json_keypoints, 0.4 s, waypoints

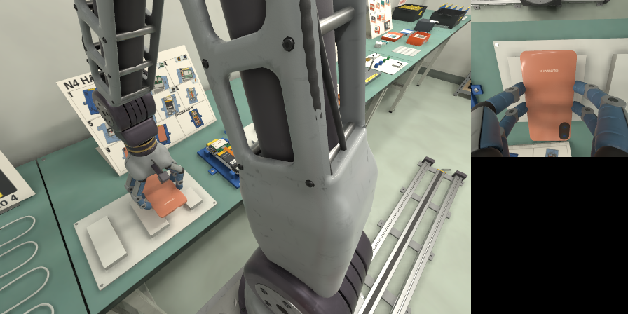R 663 56 72, 0 1 -100, 0 100 1, 69, tips 18 -43 146, 18 42 146, -18 42 146, -18 -43 146. Camera 288 135 519, 53 -48 -70, -67 -74 0
{"arm": {"points": [662.6, 54.9, 192.1, 663.0, 11.2, 71.9, 662.9, 100.0, 72.4], "thumb": [18.3, -42.6, 146.1], "index": [18.4, 42.3, 146.2], "middle": [-18.4, 42.0, 146.2], "ring": [-18.4, -43.0, 146.4]}}

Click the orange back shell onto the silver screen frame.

{"arm": {"points": [662.7, -92.2, 191.2, 663.2, -129.7, 71.3, 663.1, -55.5, 71.1], "thumb": [18.3, -7.1, 136.3], "index": [18.4, -8.5, 127.6], "middle": [-18.4, -8.0, 128.3], "ring": [-18.4, 8.9, 127.6]}}
